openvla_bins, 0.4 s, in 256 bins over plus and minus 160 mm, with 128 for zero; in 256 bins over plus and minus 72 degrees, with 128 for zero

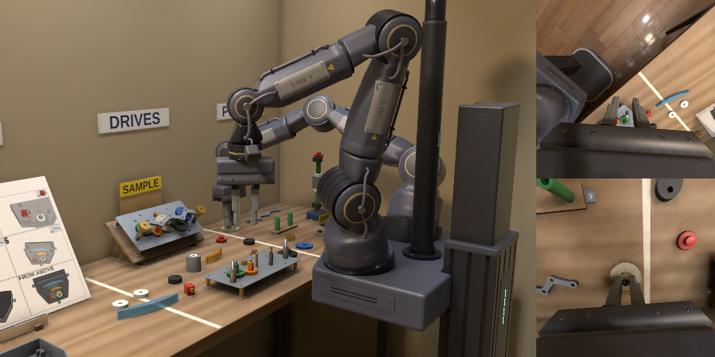R -121 135 1824, 0 98 20, -60 16 -78, 13. L -45 79 1140, 0 98 20, -99 2 -10, 23. Camera 524, 0 -98 -20

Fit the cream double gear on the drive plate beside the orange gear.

131 87 114 128 128 128 1 128 128 128 128 128 128 53
